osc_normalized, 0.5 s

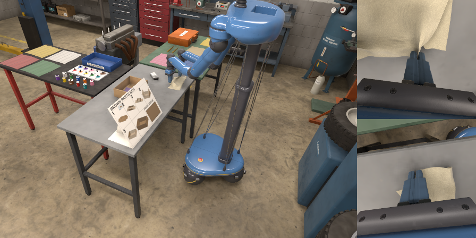R 506 -250 18, 1 0 -100, -100 -5 -1, 2. L 525 -66 37, 0 0 -100, 15 99 0, 3. Base. Camera -237 1626 1093, 28 -73 -62, -91 -40 6

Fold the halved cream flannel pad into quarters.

[0.002, -0.001, 0.117, 0.000, 0.013, 0.000, 1.00, 0.000, 0.000, 0.000, 0.000, 0.000, 0.000, 0.88, 0.000, 0.000, 0.000]
